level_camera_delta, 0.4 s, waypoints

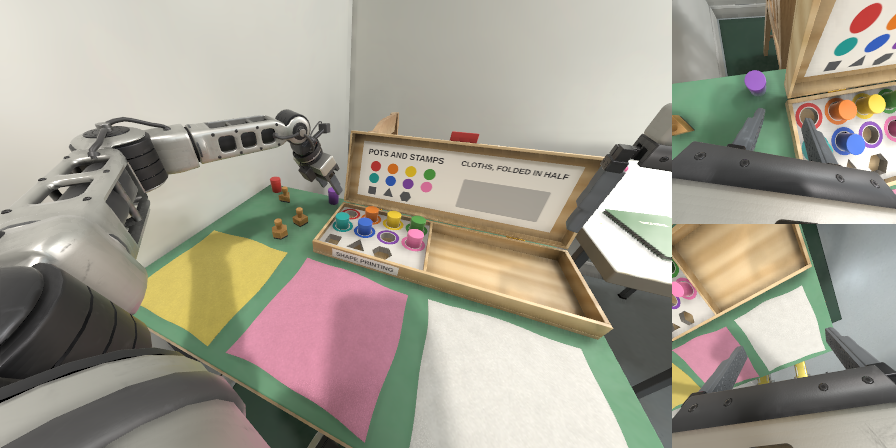R 333 151 180, 0 100 0, 81 0 -59, 110. L -15 293 587, 38 85 37, 70 0 -72, 53. Base. Head 36 36. Camera 400, 0 59 81, 100 0 0

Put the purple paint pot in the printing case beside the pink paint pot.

R500500500 L492504559500506500500 B500500500 E500500
